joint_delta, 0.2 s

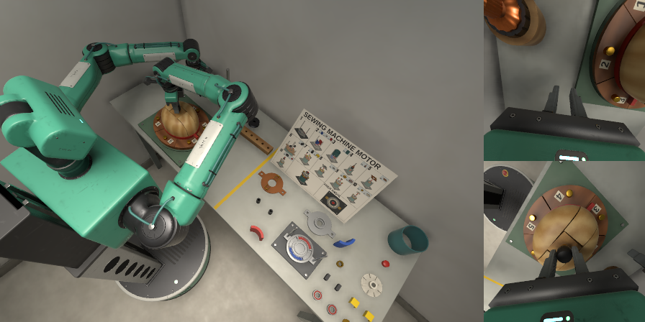R joints 107 -2 -106 89 -72 74 136, 500 139 166, 0 0 -100, 77 64 0, 31. L joints 84 32 -88 76 85 -88 -55, 702 201 101, 0 1 -100, -99 17 0, 22. Torso joints 578. Base. Camera 53 -482 1015, 41 24 -88, 57 -82 4

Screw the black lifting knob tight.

R499501501500499500494470 B500500500
